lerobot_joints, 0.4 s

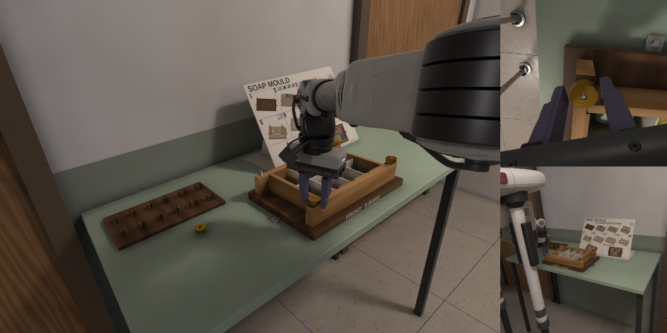R joints -97 105 95 134 82 76 -143, 540 175 84, 0 0 -100, 96 30 0, 35. Torso joints 638. Base. Camera 168 612 445, 73 -53 -44, -61 -79 -7
{"j1.pos": -96.8, "j2.pos": 104.8, "j3.pos": 94.8, "j4.pos": 133.8, "j5.pos": 82.5, "j6.pos": 76.2, "j7.pos": -142.7, "grip.pos": 32, "t1.pos": 637.8, "forward.pos": 0.0, "left.pos": 0.0, "turn_left.pos": 0.0}

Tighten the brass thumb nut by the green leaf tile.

{"j1.pos": -96.8, "j2.pos": 104.7, "j3.pos": 94.9, "j4.pos": 133.8, "j5.pos": 82.4, "j6.pos": 76.2, "j7.pos": -157.9, "grip.pos": 12, "t1.pos": 638.5, "forward.pos": 0.0, "left.pos": 0.0, "turn_left.pos": 0.0}
